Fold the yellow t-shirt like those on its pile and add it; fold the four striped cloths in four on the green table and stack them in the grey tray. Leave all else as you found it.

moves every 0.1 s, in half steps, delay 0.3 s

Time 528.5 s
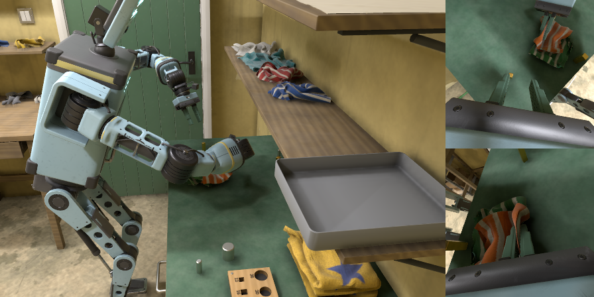C528 R492695574449568553584525548005e467641491 L471663621541581458428501431038e407610709

hold
R500502500
R498502502
R498502502
R498500502
R500500502
R500500500
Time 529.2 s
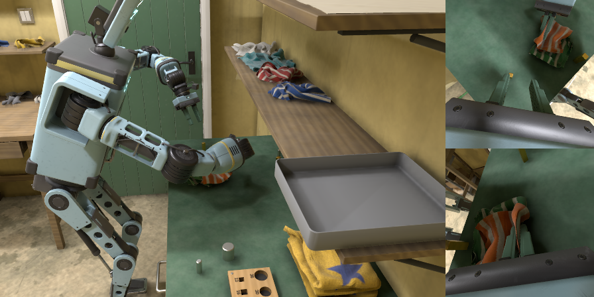C528 R492695574449568552584526548005e467641491 L471663621541581458428500431038e407610709

R500500500
hold
hold
R500496502
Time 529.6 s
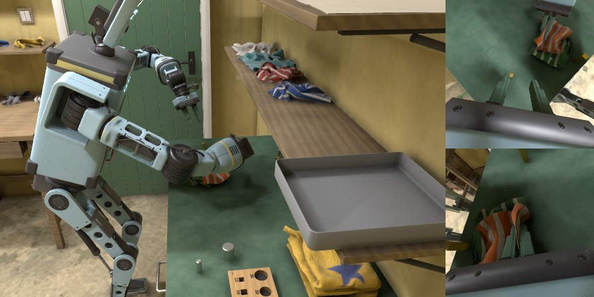C528 R492695574449568552584526548005e467641491 L471663621541581458428500431038e407610709

R500492500
R498486500502500498500
R496482500
R496476498502500498500
R496472496
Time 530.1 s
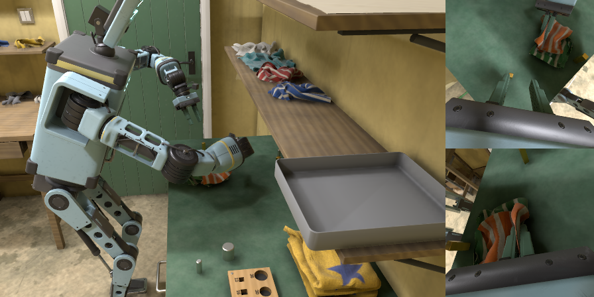C528 R492694574449568552584525548004e467640490 L471663621541581458428500430038e407610709

R496472496502498498500
R496472498
R496476498500500498500
R496480498500500498500
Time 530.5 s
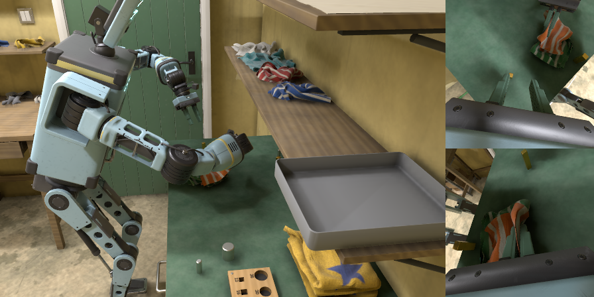C528 R491689573450568554584523548004e468639487 L471663621541581458428500431038e407610709

R496486500502500498500
R498490500
hold
hold
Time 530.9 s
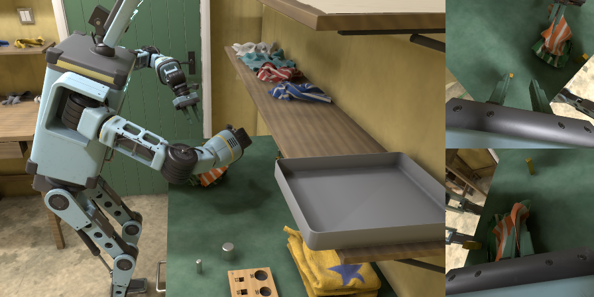C528 R490684573451569554585522549004e468637485 L471663621541581458428500430038e407610709

hold
R500500500
R500498500
R498494498500500498500
R498488498
R496480498502502496500
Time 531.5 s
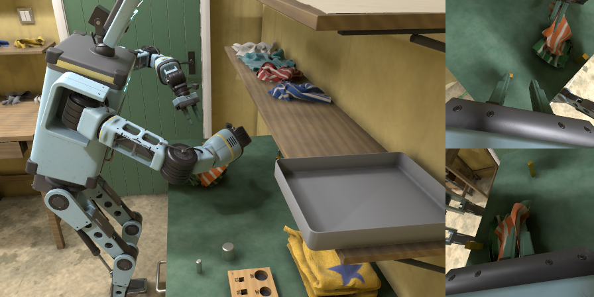C528 R490682573452569554585521549004e468636484 L471663621541581458428500430038e407610709

R494474497503502494500
R494470495503502494500
R493466493503502494500
R493464493505502494500
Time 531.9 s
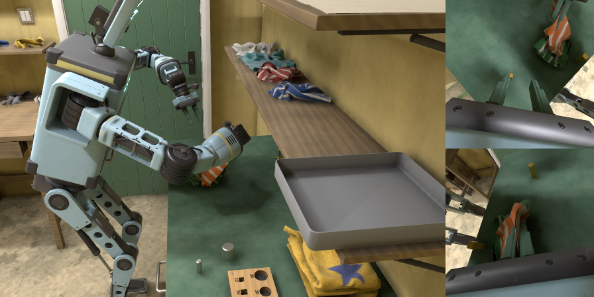C528 R489680572453569555585519549004e468635482 L471663621541581458428500431038e407610709

R492462495505502494500
R494462495503502494500
R494462495503504494500
R494464495503506494500
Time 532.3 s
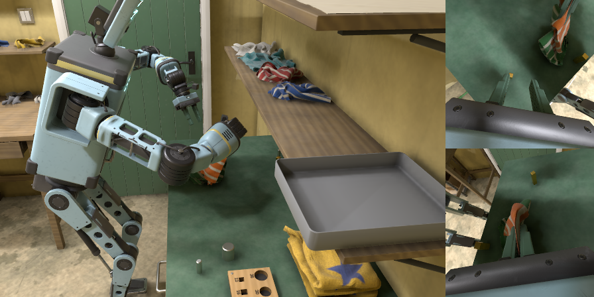C528 R488673571458570557587514547004e467633477 L471663621541581458428500431038e407610709

R494464495505506494500
R494462495505506494500
R494462495503508494500
R494464495503508494500
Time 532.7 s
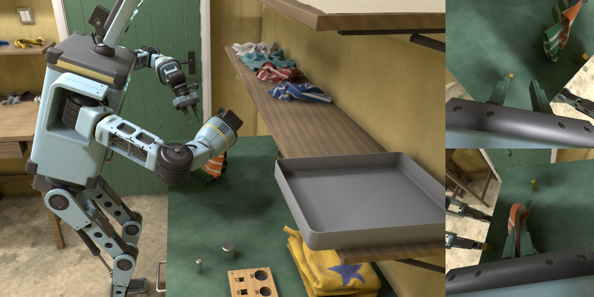C528 R487664570463571560589509545004e466630472 L471663621541581458428500431038e407610709

R494464495503506494500e496478479
R496468498503506494500
R496474498502504496500
R498484498502504498500
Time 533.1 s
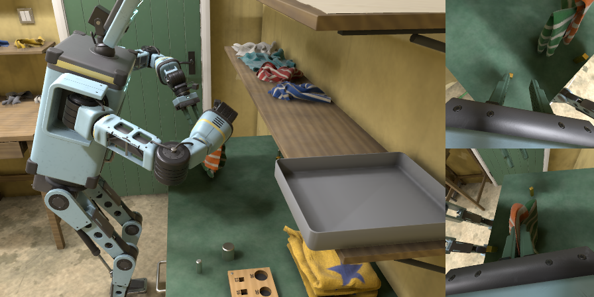C528 R486656569469571563592504540004e465626467 L471663621541581458428500431038e407610709

R500488498
R500494500
hold
hold
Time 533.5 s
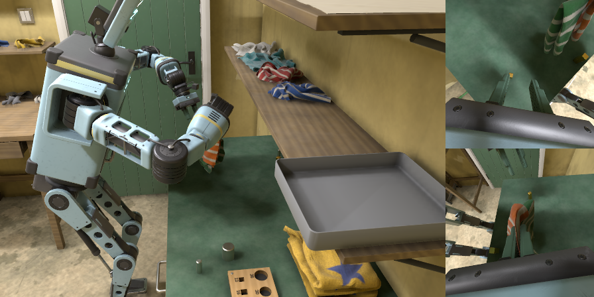C528 R485651568474571566593500537004e464623464 L471663621541581458428500430038e407610709

hold
hold
hold
hold
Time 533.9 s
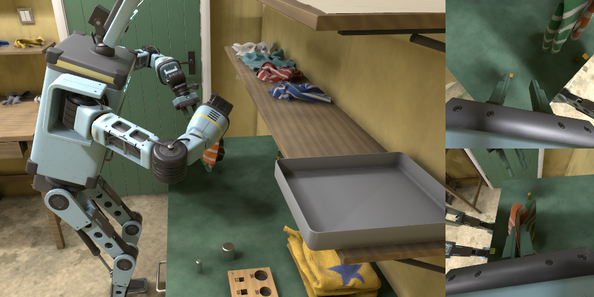C528 R485650568474571566593500536004e465623464 L471663621541581458428500430038e407610709

hold
hold
hold
hold
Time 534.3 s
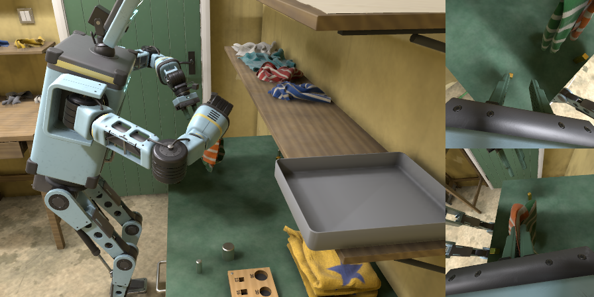C528 R485650568474571566593500536004e465623464 L471663621541581458428500431038e407610709

hold
hold
hold
hold
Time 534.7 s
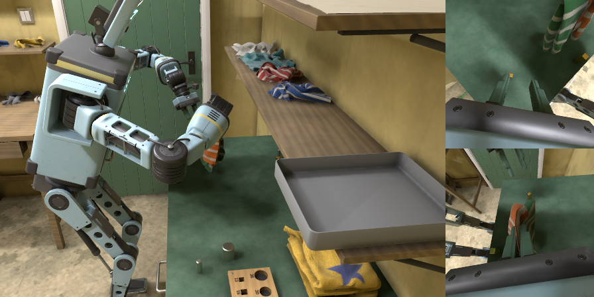C528 R485650568474571566593500536004e465623464 L471663621541581458428500431038e407610709

hold
hold
hold
hold
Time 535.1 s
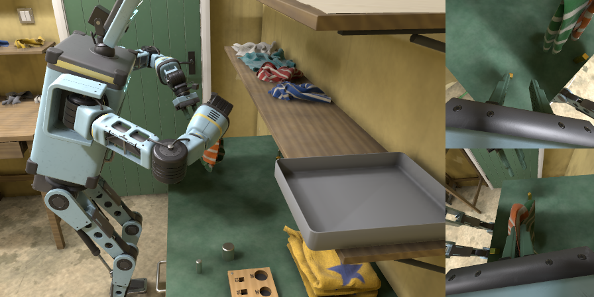C528 R485650568474571566593500536004e465623464 L471663621541581458428500431038e407610709

R500490496500506498500
R501480494500510498500
R499470490500516500500
R499462486502520500500
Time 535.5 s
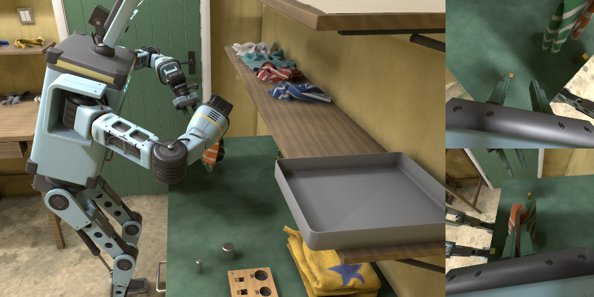C528 R485650568474571566593500536004e465623464 L471663621541581458428500431038e407610709

R500452484502526500500
R500444482502530500500
R500440480502532500500
R500442480502532500500
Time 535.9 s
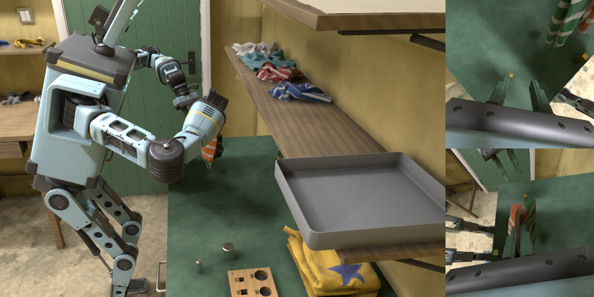C528 R485644566482571569597500525004e463620460 L471663621541581458428500431038e407610709

R502442482502532500500
R504442484502532500500e490460483
R505444486500530500500e491458485
R505446486502530500500
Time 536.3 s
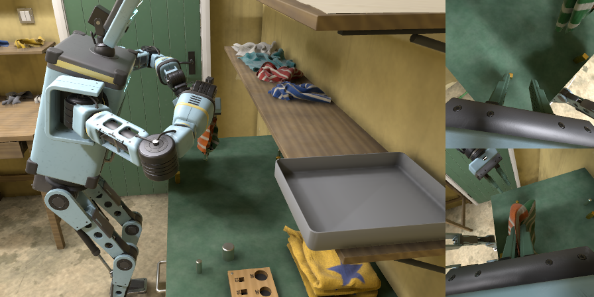C528 R485631562499570572600499502004e459613453 L471663621541581458428500431038e407610709

R508444485502532500500
R508446483502534500500
R506446484502532498500
R506448484502532498500
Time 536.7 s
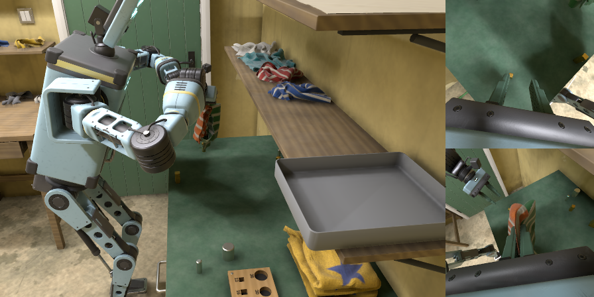C528 R486619559516569571598499478004e457605450 L471663621541581458428501430038e407610709

R505448486500532500500
R507448487500532500500
R507448489502532500500
R505450488502532500500e503456512
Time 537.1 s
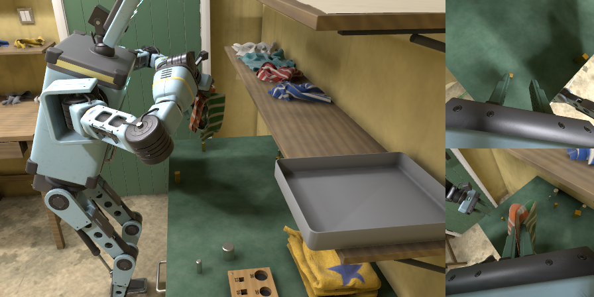C528 R487607555534568565589499455004e456598449 L471663621541581458428500430038e407610709

R505452488502534498500e501452514
R505454490500534498500
R507454493500532498500
R507460495500532500500
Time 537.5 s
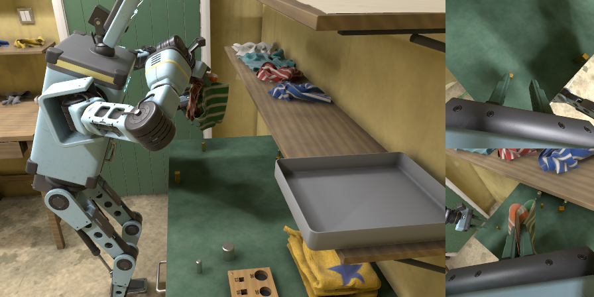C528 R489595552548567556576500435004e457589451 L471663621541581458428500431038e407611709

R507458495502532498500
R507458495502532498500
R507460493500532498500
R509460493500532498500
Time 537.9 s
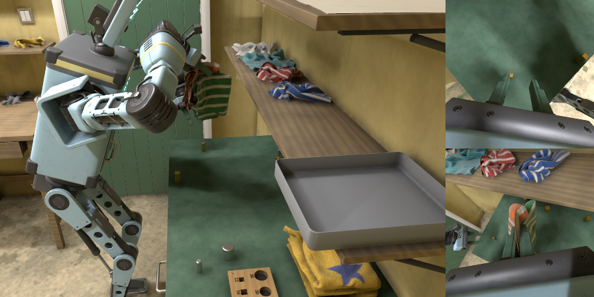C528 R490585551561566543557499418004e458579456 L471663621541581458428500431038e407610709

R509462495500532498500
R509464495500532498500
R509470495500528498500
R506476497500524498500e494468523
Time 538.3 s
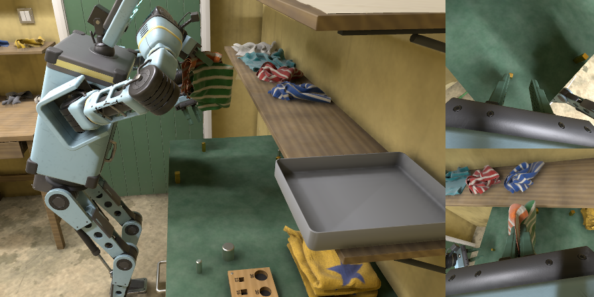C528 R491576549571565527536500407004e459570463 L471663621541581458428500430038e407610709

R504482496500518498500e488470515
R502488498500512498500e491478511
R500492498e494488503
R500498498500502500500e496494500
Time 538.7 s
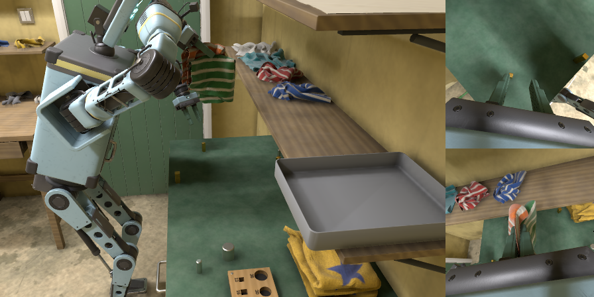C528 R493570548576564512516500401004e459563470 L471663621541581458428500430038e407610709

hold
hold
hold
B500499500
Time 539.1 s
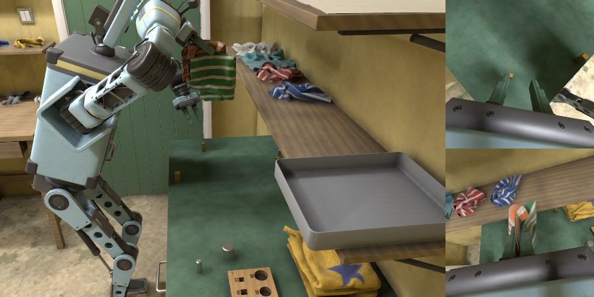C528 R493568548577564508510500401004e457559471 L471663621541581458428500430038e407610709

B500497500
B500494500
B500492500
B500489500
B500486500
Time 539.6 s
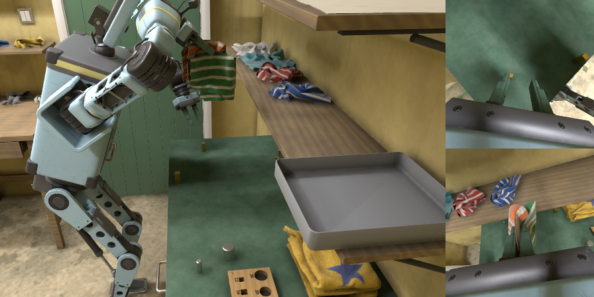C528 R493568548577564508510499401004e457559471 L471663620541581458428500430038e407610708

B500484500
B500481500
B500479500
B500477501
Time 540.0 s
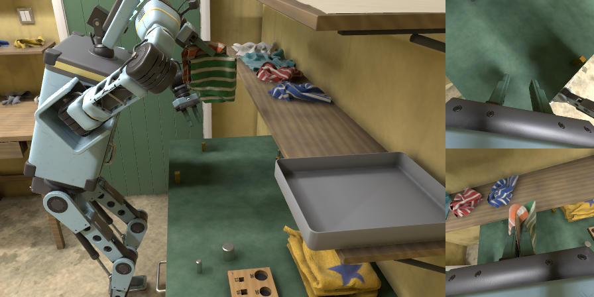C528 R494568543577564508510499401004e458559466 L472663616541581458428500431038e408610703

B500475501
B500472500
B500470500
B500469500
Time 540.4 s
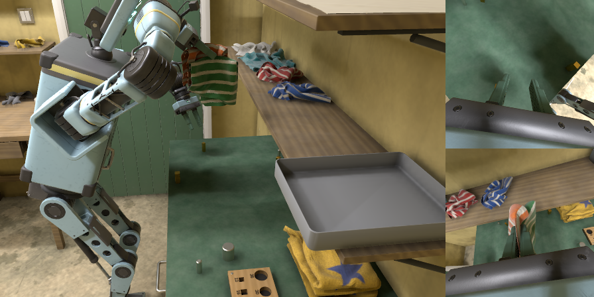C528 R495568534577564508510499401004e459559457 L472663607541581458428500430038e409610694

B500468500
B500466500
B500465501
B500464501
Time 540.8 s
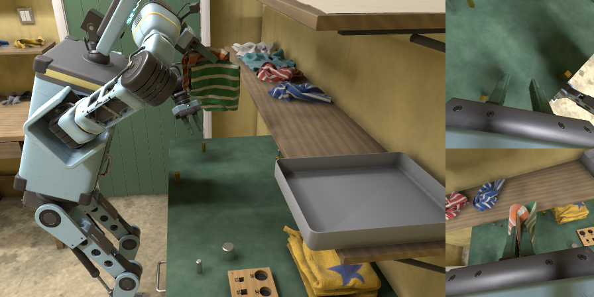C528 R496568521577564508511500401004e460559444 L474663594541581458428500430038e410610682

B500462500
B500461500
B500461500
B500461500
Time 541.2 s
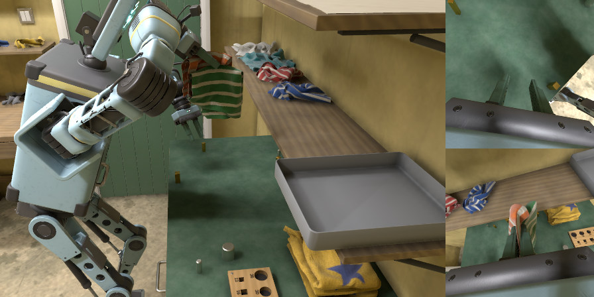C528 R498568506577564508511500401004e462559429 L475663579541581458428500430038e411610666

B500461500
B500461501
B500461501
B500461500
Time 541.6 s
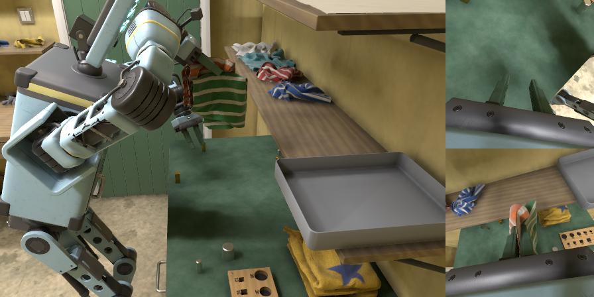C528 R500568489577564508511500401004e463559412 L477663561541581458428500430038e413610649

B500462500
B500462500
B500463501
B500464501
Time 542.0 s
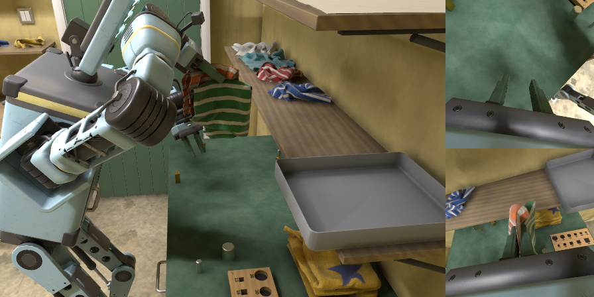C528 R501568472577564508511500401004e465559395 L479663544541581458428500430038e415610632

B500466500
B500467500
B500469500
B500470500
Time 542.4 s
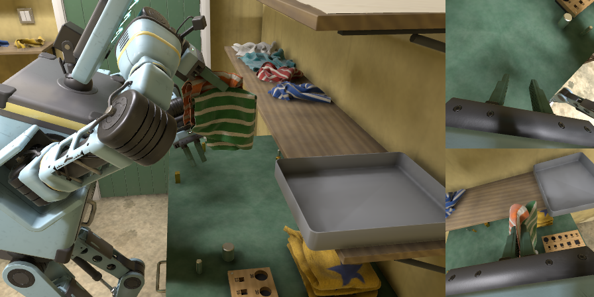C528 R503568455577564508511500401004e467559379 L481663528541581458429500430038e416610616

B500472500
B500474501
B500476501
B500479500
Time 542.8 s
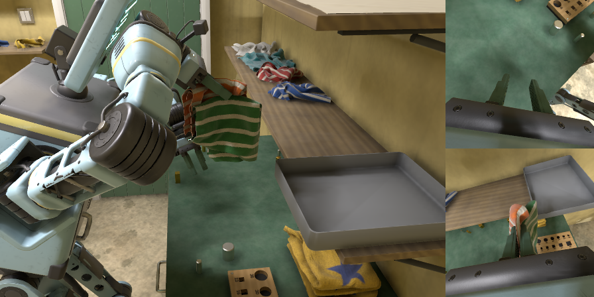C528 R505568442577564508511500401004e469559365 L482663514541581458429500430038e418610602

B500481500
B500483500
B500486500
B500489500
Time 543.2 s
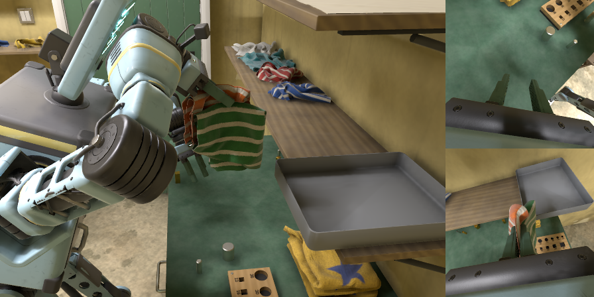C528 R506568431577564508511500401004e470559354 L483663504541581458429501430038e419610591

B500491500
B500493500
B500496500
hold
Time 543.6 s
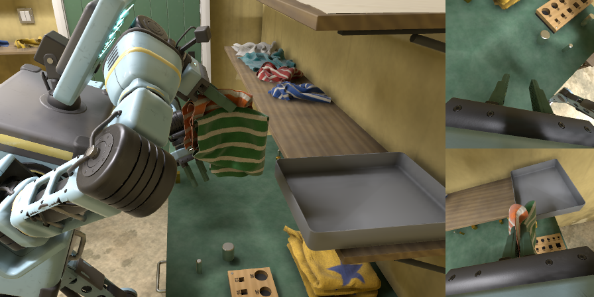C528 R507568425577564508511500401004e471559348 L484663497541581458429501430038e419610585

hold
hold
hold
hold
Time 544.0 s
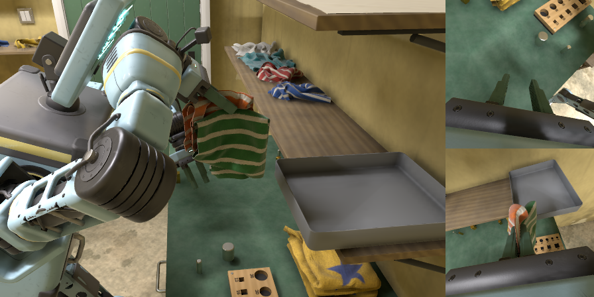C528 R507568423577564508511500401004e471559346 L484663495541581458429501430038e420610583

hold
hold
hold
hold
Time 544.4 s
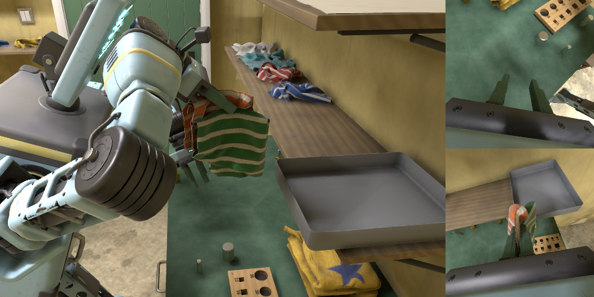C528 R507568423577564508511500401004e471559346 L484663496541581458429500430038e420610583

hold
hold
hold
hold
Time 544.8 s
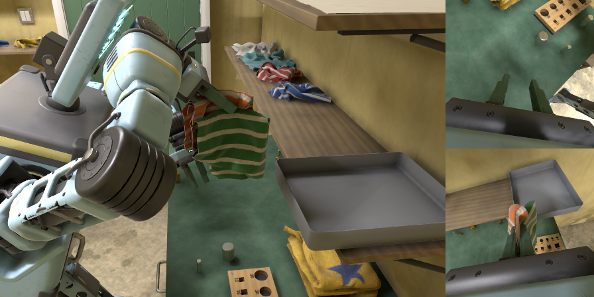C528 R507568423577564508511500401004e471559346 L484663496541581458429500430038e420610583

hold
hold
hold
hold
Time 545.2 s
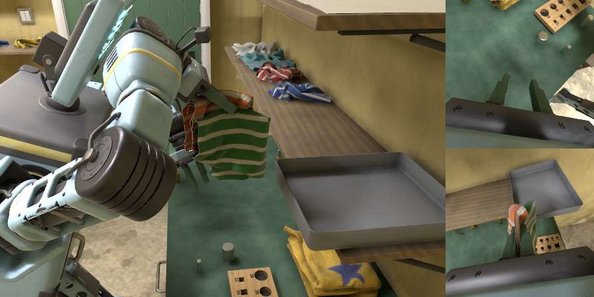C528 R507568423577564508511500401004e471559346 L484663496541581458429500430038e420610583

hold
hold
hold
hold
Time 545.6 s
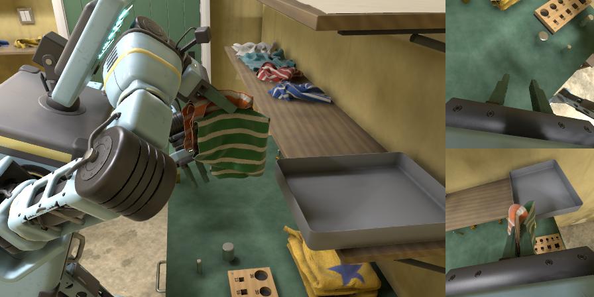C528 R507568423577564508511500401004e471559346 L484663496541581458429500430038e420610583

hold
hold
hold
hold
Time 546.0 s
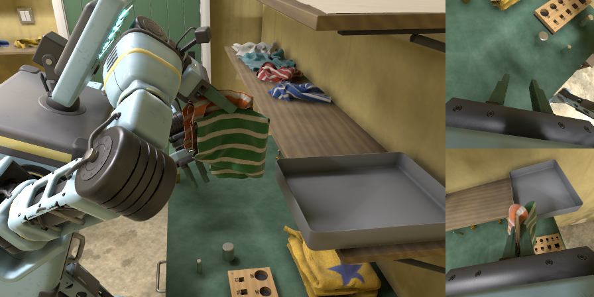C528 R507568423577564508511500401004e471559346 L484663496541581458429500430038e420610583

hold
hold
hold
hold
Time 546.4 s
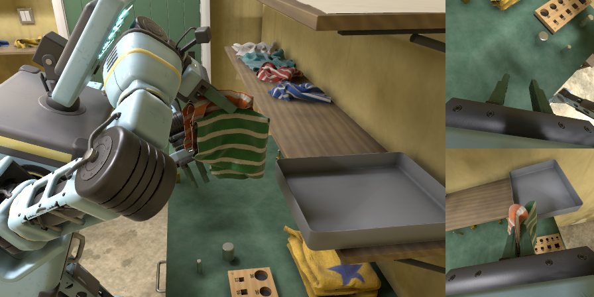C528 R507568423577564508511500401004e471559346 L484663496541581458429500430038e420610583

hold
hold
hold
R501500508
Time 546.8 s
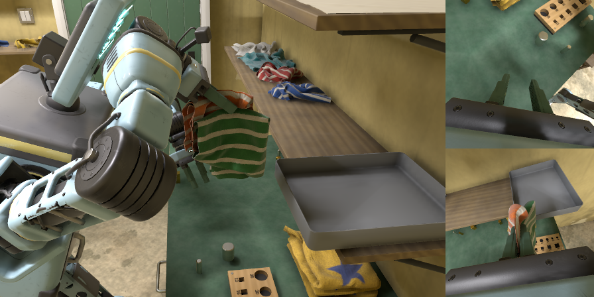C528 R507568423577564508511500401004e471559346 L484663496541581458429500430038e420610583

R500498516
R501498526
R504498533500500498500
R508498541
R511498549500502498500
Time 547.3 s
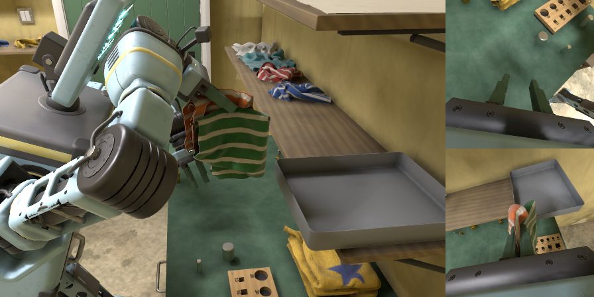C528 R507568425577564508511500401004e472559348 L484663496541581458429500430038e420610583

R514500552
R517498550500500498500
R523498545502500496500
R532498540
